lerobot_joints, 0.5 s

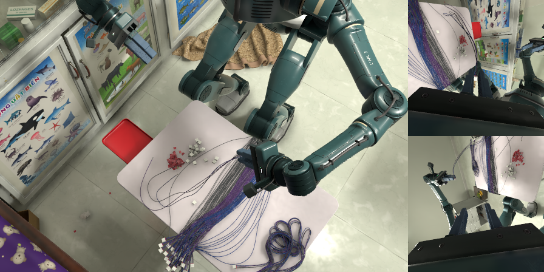R joints 50 52 -33 113 116 -73 49, 415 -115 847, 0 87 -49, 0 -49 -87, 40. L joints 80 57 -73 75 132 -89 -9, 494 249 794, -15 -75 -64, -42 -54 73, 10. Torso joints 146. Camera 936 471 1820, -37 -29 -88, -59 81 -2
{"right_j1.pos": 50.1, "right_j2.pos": 52.1, "right_j3.pos": -32.9, "right_j4.pos": 112.5, "right_j5.pos": 115.5, "right_j6.pos": -73.2, "right_j7.pos": 49.3, "right_grip.pos": 36, "left_j1.pos": 80.0, "left_j2.pos": 56.6, "left_j3.pos": -73.2, "left_j4.pos": 75.4, "left_j5.pos": 132.3, "left_j6.pos": -89.5, "left_j7.pos": -8.6, "left_grip.pos": 9, "t1.pos": 146.2}

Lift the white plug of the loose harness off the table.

{"right_j1.pos": 46.4, "right_j2.pos": 42.2, "right_j3.pos": -30.8, "right_j4.pos": 111.7, "right_j5.pos": 117.5, "right_j6.pos": -61.3, "right_j7.pos": 48.2, "right_grip.pos": 36, "left_j1.pos": 75.6, "left_j2.pos": 58.3, "left_j3.pos": -66.9, "left_j4.pos": 83.8, "left_j5.pos": 147.7, "left_j6.pos": -78.9, "left_j7.pos": 4.9, "left_grip.pos": 7, "t1.pos": 146.1}
